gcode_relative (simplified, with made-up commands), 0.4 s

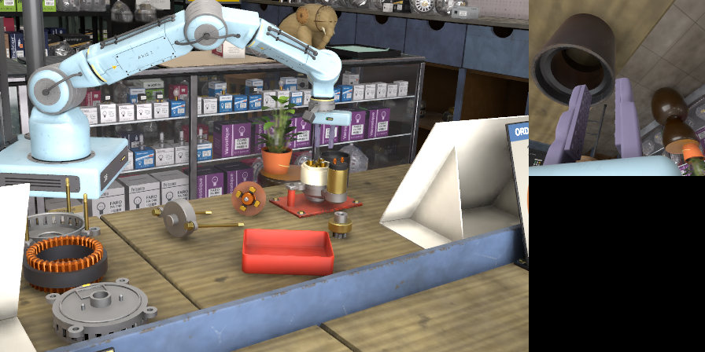R 722 79 113, 0 0 -100, -98 19 0, 24. Base. Camera 615 -1601 527, -2 96 -29, 100 3 3

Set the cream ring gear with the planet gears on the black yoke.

G91 G1 X-17.8 Y-56.6 Z32.0 A-0.3 B0.2 C-17.9 S24.0
